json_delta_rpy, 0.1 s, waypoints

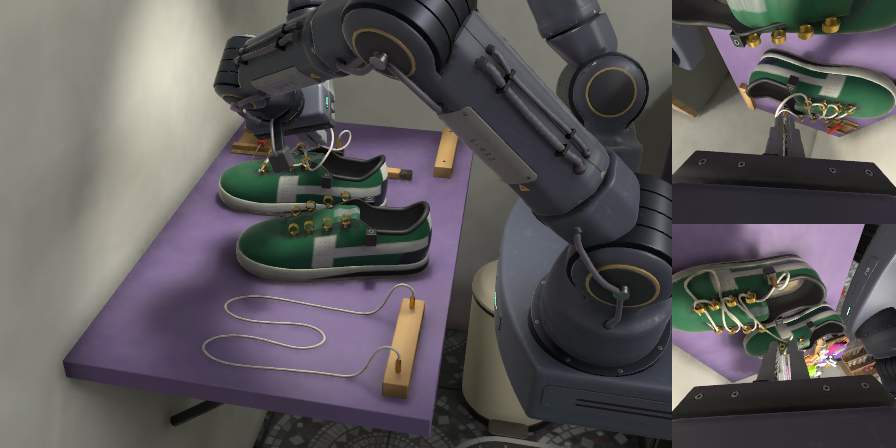R 462 -119 163, -24 51 -82, -96 1 28, 13. L 457 -70 150, -20 -69 -69, 96 0 -27, 2. Base. Camera 210 913 645, 18 -82 -54, -98 -22 0

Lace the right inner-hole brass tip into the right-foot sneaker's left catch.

{"right": {"position": {"x": -2.5, "y": 7.6, "z": -9.4}}, "left": {"position": {"x": -1.1, "y": -2.3, "z": -2.0}, "rotation": {"roll": -0.6, "pitch": 0.1, "yaw": 0.2}, "grip": 0.00}, "base": {"forward": 0.2, "left": -0.8, "turn_left": 0.0}}
